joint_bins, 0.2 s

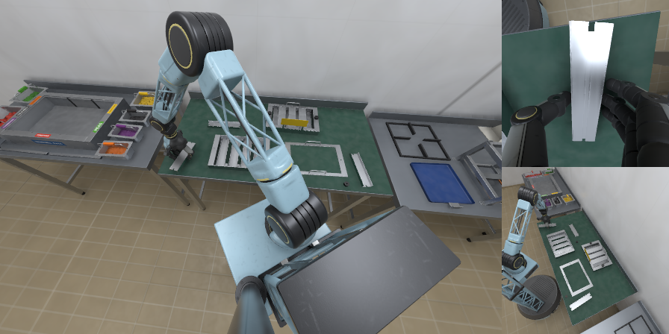R joints -10 47 19 100 -24 37 -5, 683 278 24, 0 0 -100, 67 74 0, 48, tips 0 -35 176, 30 44 178, 0 36 179, -30 45 178. Torso joints 551. Base. Camera 1 173 836, 46 -23 -86, -44 -90 0

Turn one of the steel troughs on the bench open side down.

128 128 128 128 128 128 128 89 128 126 128 128 130 128 128 131 128 128 130 128 128 128 128 128
